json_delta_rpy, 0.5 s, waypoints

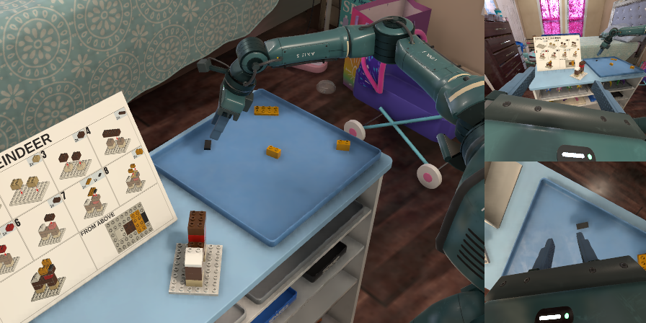R 543 -483 98, 37 0 -93, -2 -100 -1, 43. L 361 292 266, 63 -78 -7, -77 -59 -24, 110. Base. Camera 482 741 1039, 0 -76 -65, -100 -1 2

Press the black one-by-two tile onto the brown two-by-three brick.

{"right": {"position": {"x": 7.5, "y": -47.8, "z": -33.1}, "rotation": {"roll": 0.1, "pitch": 0.0, "yaw": 0.0}}, "left": {"position": {"x": 0.2, "y": 0.1, "z": -0.2}}, "base": {"forward": 0.1, "left": 0.0, "turn_left": 0.0}}
